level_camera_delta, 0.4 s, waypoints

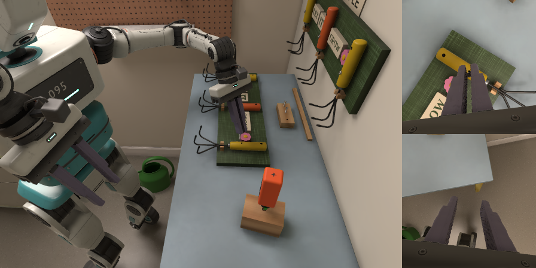R -208 411 261, 34 94 -4, -38 10 -92, 40. L 106 571 576, 25 91 -33, -81 0 -58, 7. Base. Camera 1545, -3 71 70, 100 5 0

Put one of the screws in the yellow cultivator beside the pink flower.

R500500500500500500500 L505510497494500494493 B500500500
